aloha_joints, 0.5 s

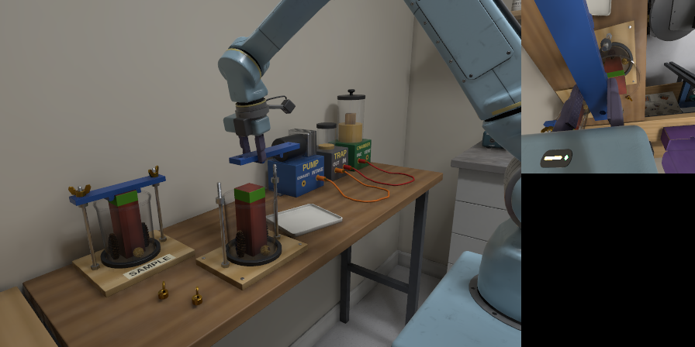R joints -11 27 -1 99 -29 65 -91, 556 56 229, 0 -17 -98, -100 0 0, 35. Torso joints 585. Base. Camera 32 588 406, 67 -68 -28, -72 -69 -4
[-0.191, 0.475, -0.018, 1.732, -0.510, 1.139, -1.589, 0.49, 0.585, 0.000, 0.000, 0.000]

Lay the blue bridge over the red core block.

[-0.256, 0.475, -0.005, 1.744, -0.516, 1.141, -1.511, 0.35, 0.585, 0.000, 0.000, 0.000]
